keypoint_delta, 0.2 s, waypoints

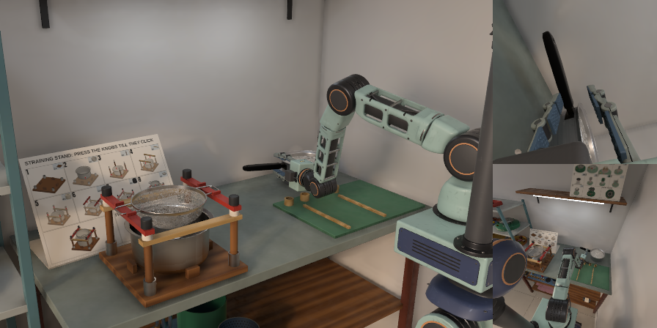R 121 598 1790, -44 5 90, 3 -100 7, 49. Base. Camera 1551, 0 32 95, 100 -1 0

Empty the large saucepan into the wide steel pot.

R488520524 B500499500
